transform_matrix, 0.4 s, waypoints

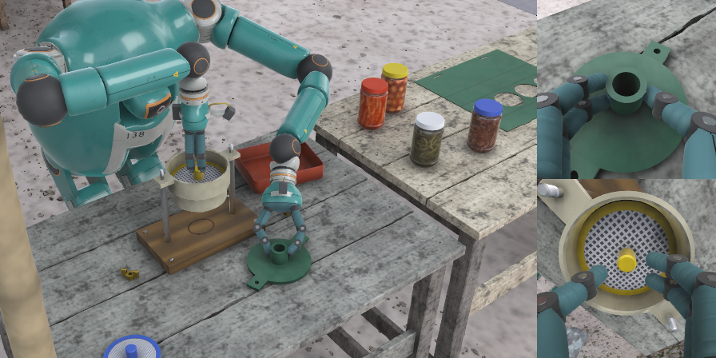R 430 -84 214, 0 0 -100, 72 -70 1, 36, tips 0 -27 145, 12 26 147, -12 26 147. L 615 -17 35, 54 -62 -57, -76 -65 0, 31, tips 0 24 145, 12 -25 147, -12 -23 146. Base. Camera 1465 -918 1110, -57 58 -58, 71 71 1
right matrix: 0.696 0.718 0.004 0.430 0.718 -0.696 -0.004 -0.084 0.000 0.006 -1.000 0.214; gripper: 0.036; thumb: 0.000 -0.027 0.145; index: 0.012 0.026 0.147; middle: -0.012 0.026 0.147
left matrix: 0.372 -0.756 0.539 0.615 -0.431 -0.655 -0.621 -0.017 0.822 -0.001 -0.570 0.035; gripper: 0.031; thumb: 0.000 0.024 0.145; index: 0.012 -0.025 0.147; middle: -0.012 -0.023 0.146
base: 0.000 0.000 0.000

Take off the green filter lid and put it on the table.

right matrix: 0.696 0.718 0.004 0.429 0.718 -0.696 -0.004 -0.082 0.000 0.006 -1.000 0.206; gripper: 0.029; thumb: 0.000 -0.023 0.145; index: 0.012 0.022 0.147; middle: -0.012 0.022 0.147
left matrix: 0.372 -0.756 0.538 0.615 -0.432 -0.654 -0.621 -0.017 0.822 -0.002 -0.570 0.034; gripper: 0.016; thumb: 0.000 0.019 0.144; index: 0.012 -0.020 0.146; middle: -0.012 -0.020 0.146
